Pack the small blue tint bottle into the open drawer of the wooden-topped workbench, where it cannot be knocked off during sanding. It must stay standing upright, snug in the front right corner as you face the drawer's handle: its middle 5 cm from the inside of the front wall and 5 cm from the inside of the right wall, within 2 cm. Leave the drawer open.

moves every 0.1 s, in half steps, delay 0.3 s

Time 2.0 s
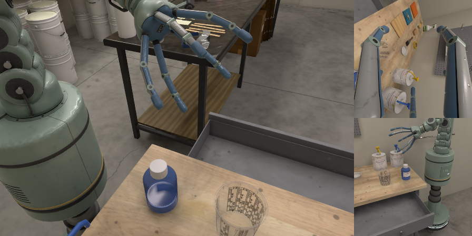C540 R507561351556544430442460429182t500400692i595469692m559581692r441581692l405469692e430490390

hold
R499504502501502498500t500506500i494502500m497495500r503495500l506502500
R495512503504508495500t500512500i489504500m493491500r507491500l511504500
R489520504508514494500t500511500i489504500m493491500r507491500l511504500
R483528505509518492500t500509500i490503500m494491500r506491500l510503500
R481534505510522490500t500506500i490503500m494491500r506491500l510503500
R482538509513522490500t500505500i490503500m494491500r506491500l510503500
R482536506513524490500t500505500i490503500m494491500r506491500l510503500
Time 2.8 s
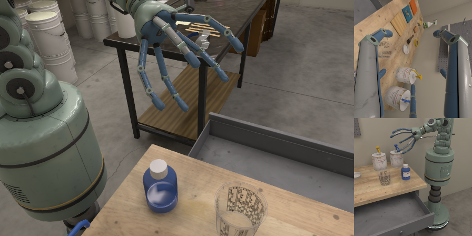C540 R505565352552545427435466432161t500413692i582473692m551570692r449570692l418473692e433492390

R481534505512524489500t500507500i490503500m494491500r506491500l510503500
R482536506512522489500t500508500i489503500m493491500r506491500l510503500
R481536505512522489500t500509500i489503500m493491500r507491500l511503500
R481536505513522490500t500509500i491503500m497497500r505492500l509503500
R482536506513522490500t500509500i496501500m497496500r503496500l504501500
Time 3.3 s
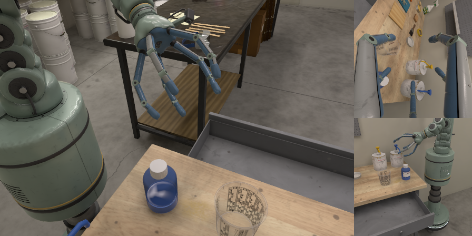C540 R500574353542549423420480443133t500422692i567478692m542557692r458557692l433478692e440496391

R481536508513524490500t500509500i497501500m498497500r502498500l503501500
R481534505512524489500t500498500m499498500r501498500
R481534505512522489500t500503499i489503499m494492499r506491499l511503499e520516504
R481534505513522490500t500501500i499500500m499499500r500500499l501500500
R482536506513522490500t500506500i498501500m498497500r501499500l502501500
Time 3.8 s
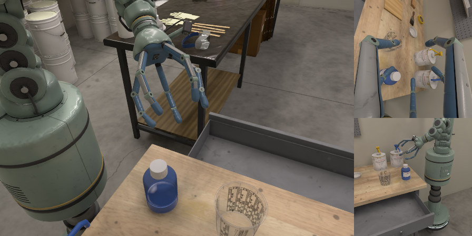C540 R494584354531554422409494459110t500437692i557481692m536549692r465549692l442481692e446501391

R482536506513522490500i505498500m503504500r497505500l495498500
R481536505513522490500i503499500m502502500
R481534505513522490500t500501500
R482534503512524489500
R482534503512524489500
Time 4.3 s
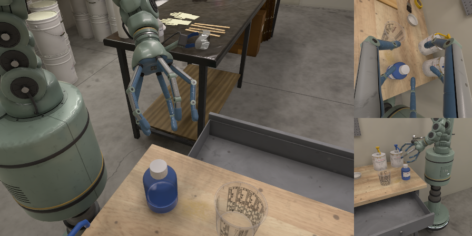C540 R489593356521560423403507478105t500440692i555482691m534547691r466547691l445482691e451506390

R481534505513522490500
R481534505513522490500
R483530505510518490500
R487522503509514492500
R492514501507510495500
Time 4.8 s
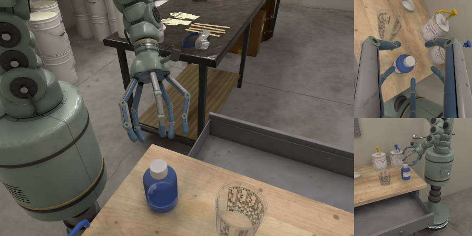C540 R483603357512567427402517500107t500440692i556482692m535548692r465548691l444482691e455511387

hold
hold
hold
R498502499502500501500r501499500l501500500
R500512490507500501500t500506500i494502500m496495500r504495500l506502500
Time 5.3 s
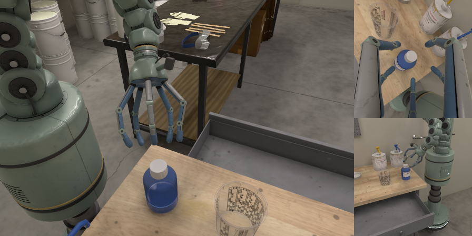C540 R480607358508570429403522511107t500440692i556482692m535548692r465548691l444482691e456513384

R504520480514500501500t500512500i489504500m493491500r507490500l511504500
R506528471519500502500t500512500i489504500m493490500r507490500l512504500
R505530468519498502500t500512500i489504500m493490500r507490500l511504500
R505526475517498501500t500512500i488504500m493490500r507491500l511504500
R502518481513500500500t500511500i488504500m493490500r507491500l511504500e487494471
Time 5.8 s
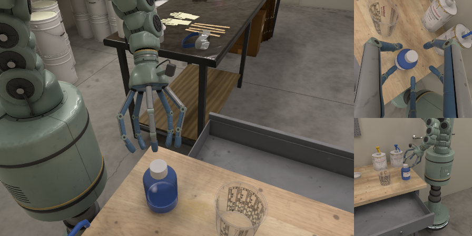C540 R481610355507575434403520512090t500449692i549484692m530542692r470541691l451484691e455513380

R502512488510500500500t500503499i496501499m497496499r502497499l504501499
R500510490507500501500t500509498i488504497m493490497r507490498l512504498
R501510493507500501500t500503500i497501500m498498500r502498500l503501500
R502512491506500499500t500504500i494502500m497496500r503496500l505502500
R502510491506500499500t500510498i487504497m492489497r507490497l512504497
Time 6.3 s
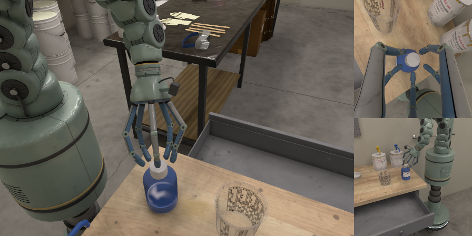C540 R481616351506582444402517514061t500463691i535489691m521529691r478530691l465489691e452513371

R500510490507500501500t500500501i502499501m501501501r499501501l498499501
R501510493507500501500t500497501
R501510493506500499500t500494502m505507503l491497503
R501506496t500498500m502503500
Rl499500500
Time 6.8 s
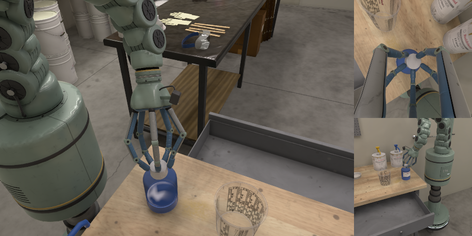C540 R482620349506586448402516515044t500471691i525492690m517523690r484522690l474492690e451514367

Rm500499499
Rt500503500i497501500m498497500r502498500l504501500
Rt500505500i495502500m497496500r503496500l505502500
Rt500505500i495502500l505502500
Rt500505500i495502500m497496500r503496500l506502500
Rt500505500i499500500m497496500r503496500l506502500
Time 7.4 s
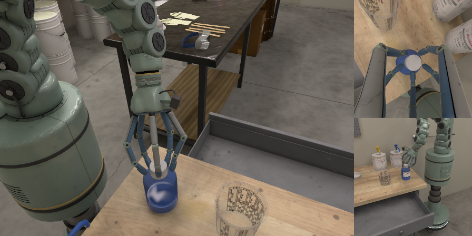C540 R482621348506586450403516516051t500468691i530490692m519526691r481526691l470490692e450514365

Rt500505500r500499500l501500499
Rt500501500m497496500l500500499
Rt500506498i489504497m495493498r506492497l511504497
Rt500513495i480507493m490486494r512484493l521507493
hold
Rr510485495l519506494
R500494500
R500484500
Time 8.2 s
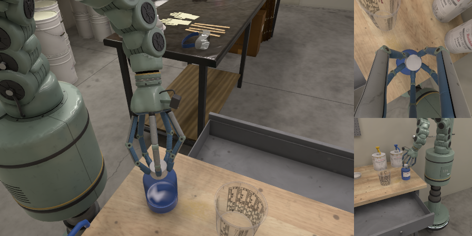C540 R482621348506586450403516516038t500475691i526491692m515520691r485521691l475492691e450514365

R500474500t500513496i481506494m490486494r511485494l520506494
R500468500t500512496i482506494m491487494r510486494l518506494
R500466500t500513496i481506494m490486494r511485494l520506494
R500468500t500515495i479507493m488484493r512483493l522507493
R499480502t500517494i476507492m487482492r514481492l524508491
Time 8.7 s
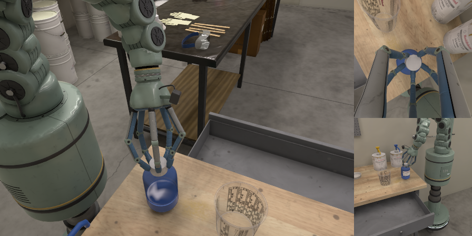C540 R482617348506586450403516516038t500475691i526492691m515520691r485521691l475492692e449513364

Rt500518493i475508491m486481491r514480491l526508490
Rr514480491
Rr514480491
hold
hold
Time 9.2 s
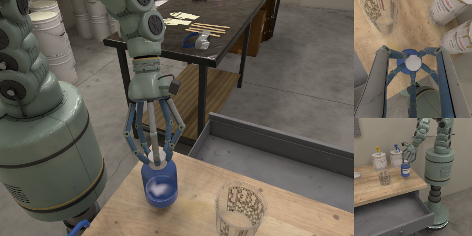C540 R482612348506586450403516516037t500476691i526492691m514520691r485521691l475492692e445510364

hold
hold
R510498516502496501500
R522498533502490501500
R540498556502482501500
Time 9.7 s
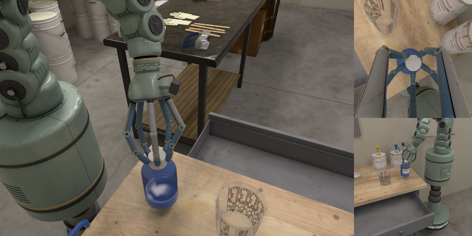C540 R482612348506586450403516516037t500476691i525492691m514520691r485521691l475492692e446510364

R550496572500474500500
R558496584503470500500e533490558
R559498589503466500500
R560498591503466500500
R559500589503466500500
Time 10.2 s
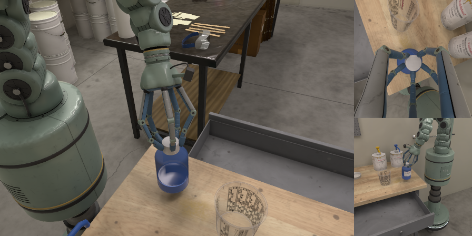C540 R493612363513587453401514499037t500476691i525492691m514520691r485521691l475492692e452510373

R560500588503466500500
R562504589503466500500
R562504589504466498500
R560506588504466498500t500517494i476507491r514479491l525507490
R561508586503466497500e523506560
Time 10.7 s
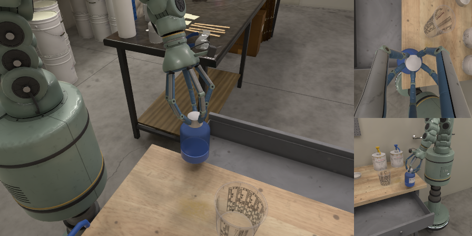C540 R507612385523589460405512472037t500476691i525492691m514520691r485521691l475492692e459510386

R563512587503464497500e523510560
R560518585504464498500i476507492r513479491l525507491e526516557
R555528581504466498500i476507492r513479491l525507491
R547550575504466498500i476506492r513479491l525507491
R535570565504466498500i476506491r513479491l525507491
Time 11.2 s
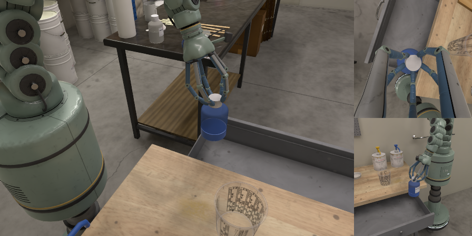C540 R524615409533590471417513446037t500476691i525492691m514520691r485521691l475492692e466512402

R519590546504470498500i476506491r513479491l525507491
R508598532503476497500i476506491r513479491l525507491
R498602519503484500500i476506492r513479491l525507491
R493596515i476506492r513479491l525507491
R493582512i476506492r513479491l525507491
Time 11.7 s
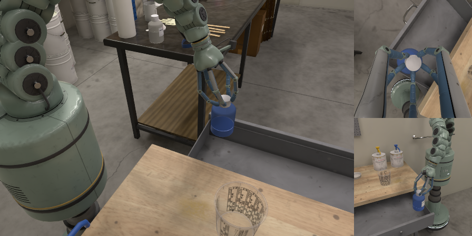C540 R534635427539590483436513424037t500476691i525492691m514520691r485521691l475492692e475527416

R493566512i476506491r513479491l525507491
R494548511i476506491r513479491l525507491
R497534510i476506492r513479491l525507491
R496526507i476506492r513479491l525507491
R496520505i476506492r513479491l525507491
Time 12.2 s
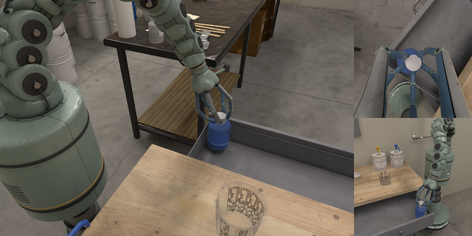C540 R533654431539591485438514422037t500476691i525492691m514520691r485521691l475492692e478539422

R497510503i476506491r513479491l525507491
Ri476506491r513479491l525507491
Ri476506491r513479491l525507491
Ri476506492r513479491l525507491
Ri476506492r513479491l525507491
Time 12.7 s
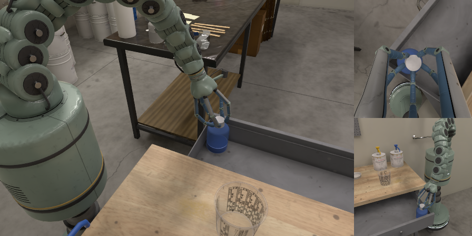C540 R532659432540591485439514422037t500476691i525492691m514520691r485521691l475492692e479544425

Rt500509497i488503496m493490496r507489496l513503496
Rt500501500i499500500m500500501r500500501l500500501
Rt500499500i501500500m501501500r499501500l499500500
Rt500499500i501500500m501501500r499501500l499500500
Rt500498499i501500499m501501499r499501499l499500499
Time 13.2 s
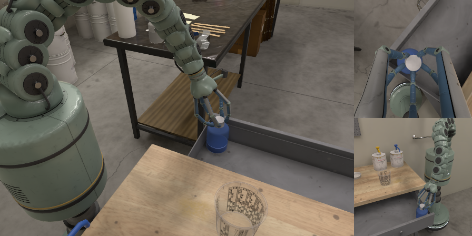C540 R532659433540591485439514422038t500475691i526492692m514520691r485521691l475492692e479544425

Rt500498500i502499500m501502500r499502500l498499500
Rt500494500i505498500m503505500r497504500l495498499
Ri504499500
Ri502499500
Rl499500500
R499494502t500495500i504499500m503505500r497504500l495499500e502492504
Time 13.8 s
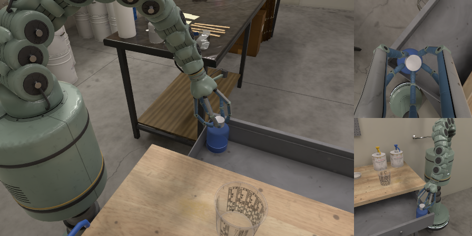C540 R532659433540591485439514422049t500469691i531490692m518524691r482525692l470490692e479544425

R493482502t500489500i510497500m507509500r494509500l490497500e498480499
R486468504498500496500t500485500i515495500m509513500r491512500l486495500
R479454506496500489500t500486500i514495500m509512500r491512500l487496500
R474442507492500481500l491497500
R472438508489500473500
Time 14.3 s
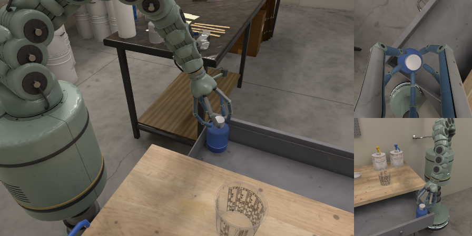C540 R531657433540591485439514422063t500462691i536488692m522530691r478530692l464488691e479542426

R475436508487502469500
R478436511485502467500
R482442509487502471500
R484456507489502478500
R493470505493502487500
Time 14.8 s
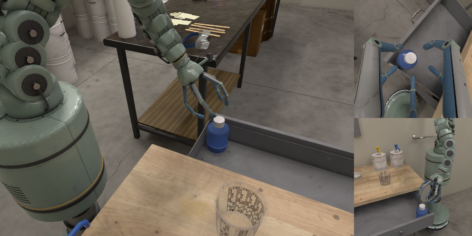C540 R526642434557580480443521421092t500448691i550484692m531542691r469542692l450484691e470533427

hold
hold
R500500500498500499500
hold
hold
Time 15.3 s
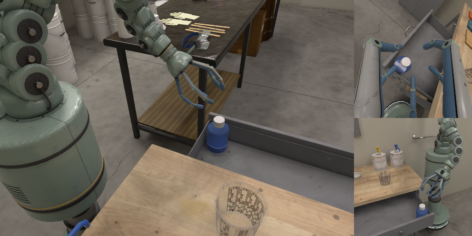C540 R524631436569567475446525420092t500448691i550484692m531542691r469542692l450484691e464531432

hold
hold
hold
hold
hold
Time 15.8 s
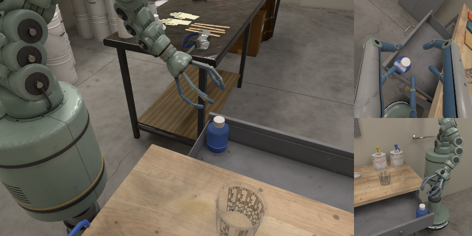C540 R524631436570567475447525419092t500448691i550484692m531542691r469542692l450484691e463532432

hold
hold
hold
hold
hold
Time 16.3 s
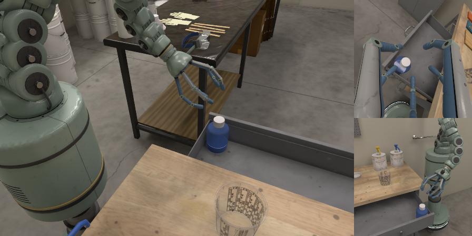C540 R524631436570567475447525419092t500448691i550484692m531542691r469542692l450484691e463532432

done
